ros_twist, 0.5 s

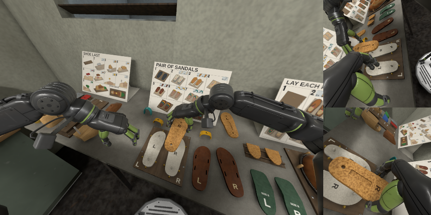R 409 -48 1006, 1 1 -100, 36 93 1, 67, tips 15 6 124, 24 87 125, 6 88 125, -10 43 56, -22 42 51. L 294 165 1047, -1 -1 -100, -20 98 -1, 75, tips 15 -2 124, 24 -92 126, 6 -92 125, -10 -41 66, -21 -39 60. Base. Head 4 42. Camera 106 8 1398, 73 6 -68, 8 -100 0

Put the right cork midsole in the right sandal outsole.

right_twist: {linear: {x: -0.093, y: 0.008, z: -0.079}, angular: {x: 0.00, y: 0.00, z: 0.17}}
right_gripper: {position: 0.052}
right_thumb: {thumb_x: 0.000, thumb_y: 0.000, thumb_z: 0.000}
right_index: {index_x: 0.000, index_y: 0.000, index_z: 0.000}
right_middle: {middle_x: 0.000, middle_y: 0.000, middle_z: 0.000}
right_ring: {ring_x: 0.000, ring_y: 0.000, ring_z: 0.000}
right_little: {little_x: 0.000, little_y: 0.000, little_z: 0.000}
left_twist: {linear: {x: -0.001, y: -0.001, z: 0.000}, angular: {x: 0.00, y: 0.00, z: 0.00}}
left_gripper: {position: 0.075}
left_thumb: {thumb_x: 0.000, thumb_y: 0.000, thumb_z: 0.000}
left_index: {index_x: 0.000, index_y: 0.000, index_z: 0.000}
left_middle: {middle_x: 0.000, middle_y: 0.000, middle_z: 0.000}
left_ring: {ring_x: 0.000, ring_y: 0.000, ring_z: 0.000}
left_little: {little_x: 0.000, little_y: 0.000, little_z: 0.000}
cmd_vel: {linear: {x: 0.000, y: 0.000}, angular: {z: 0.000}}
head: {pan: 0.00, tilt: 0.00}
